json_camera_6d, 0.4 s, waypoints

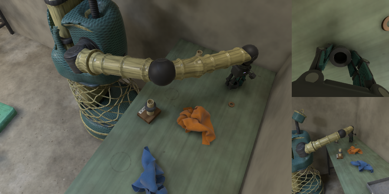R 510 -81 1269, 1 58 81, -93 30 -20, 57. Base. Camera 1003, -1 -59 -81
{"arm": {"position": [0.510, -0.081, 1.269], "rotation": [0.358, 0.755, -0.550, -0.933, 0.297, -0.200], "gripper": 0.057}, "base": [0.000, 0.000, 0.000]}

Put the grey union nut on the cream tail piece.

{"arm": {"position": [0.509, -0.084, 1.264], "rotation": [0.391, 0.744, -0.542, -0.920, 0.323, -0.220], "gripper": 0.045}, "base": [0.000, 0.000, 0.000]}
